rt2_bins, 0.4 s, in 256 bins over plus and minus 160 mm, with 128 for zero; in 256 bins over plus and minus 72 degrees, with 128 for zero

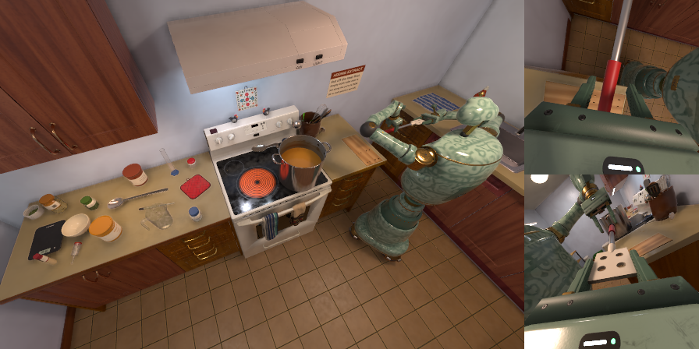R 412 -209 209, 0 100 0, 95 0 -32, 63. L 410 51 233, 0 -41 -91, -100 -1 1, 55. Base. Camera -396 1307 1234, 59 -19 -79, -34 -94 -3

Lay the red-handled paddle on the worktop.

0 128 128 128 128 99 128 131 128 128 113 128 128 128 220 128 128 128
